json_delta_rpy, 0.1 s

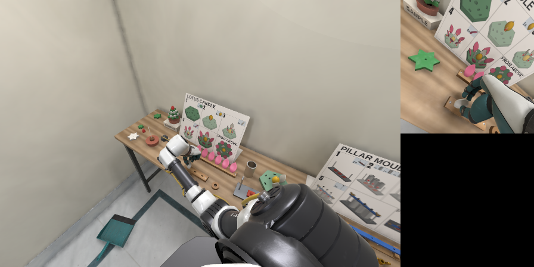R 467 -345 68, -3 13 -99, 24 -96 -13, 17, tips 15 31 124, 24 63 125, 7 63 125, -10 40 66, -22 39 60. Base. Head -42 42. Camera 54 -59 728, 55 -49 -67, -66 -75 0

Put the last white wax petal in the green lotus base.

{"arm": {"position": {"x": -0.1, "y": 0.4, "z": -0.6}}}
